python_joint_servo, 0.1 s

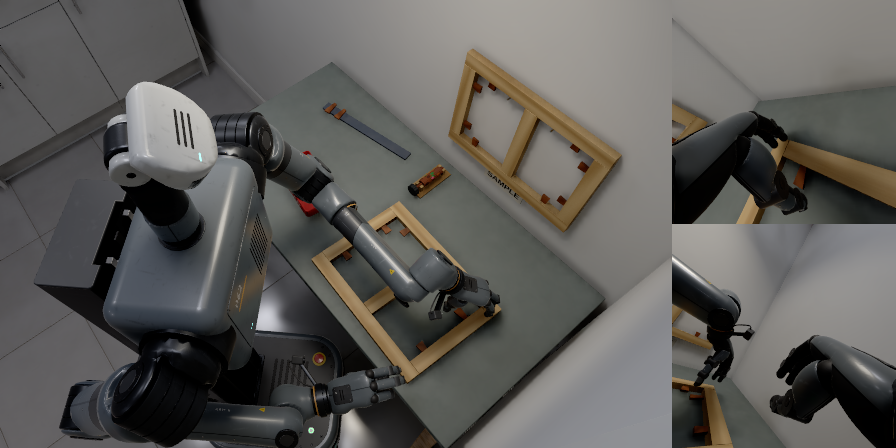R joints -50 6 -16 126 132 -20 -124, 371 -79 152, 74 35 -57, 61 1 79, 25, tips 17 26 123, 25 67 124, 6 68 124, -13 40 67. L joints 14 25 -45 95 -3 -65 57, 553 117 64, 0 1 -100, -100 -6 0, 78, tips 17 1 123, 28 -94 125, 6 -94 124, -13 -40 67. Torso joints 787. Base. Camera 333 -320 1226, -9 48 -87, 99 10 -5
right.servo_j([-0.879, 0.104, -0.279, 2.202, 2.303, -0.343, -2.159])
right.gripper.move(0.025)
right.move_thumb(0.017, 0.026, 0.123)
right.move_index(0.025, 0.067, 0.124)
right.move_middle(0.006, 0.068, 0.124)
right.move_ring(-0.013, 0.040, 0.067)
left.servo_j([0.239, 0.445, -0.777, 1.662, -0.056, -1.128, 0.999])
left.gripper.move(0.078)
left.move_thumb(0.017, 0.001, 0.123)
left.move_index(0.028, -0.094, 0.125)
left.move_middle(0.006, -0.094, 0.124)
left.move_ring(-0.013, -0.040, 0.067)
torso.move(0.787)
base.move(0.000, 0.000, 0.000)

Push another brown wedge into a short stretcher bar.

right.move_thumb(0.016, 0.025, 0.123)
right.move_index(0.025, 0.068, 0.124)
left.servo_j([0.245, 0.502, -0.784, 1.684, 0.042, -1.032, 0.881])
left.move_index(0.027, -0.094, 0.125)
